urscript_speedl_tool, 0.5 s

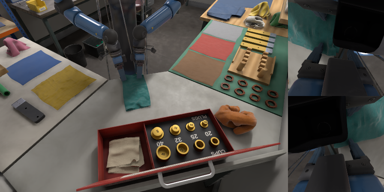R -135 619 670, 20 94 -29, 19 -32 -93, 80. L -46 617 687, -8 94 -35, -18 33 93, 80. Base. Camera 625, -1 77 64, 100 2 0

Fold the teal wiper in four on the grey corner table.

speedl(in_tool([-0.005, 0.035, 0.010, 0.00, 0.00, 0.00]), a=5) # right
rq_move(46) # right
speedl(in_tool([-0.014, -0.033, 0.008, 0.00, 0.00, 0.00]), a=5) # left
rq_move(48) # left
set_base([0.000, 0.000, 0.000])
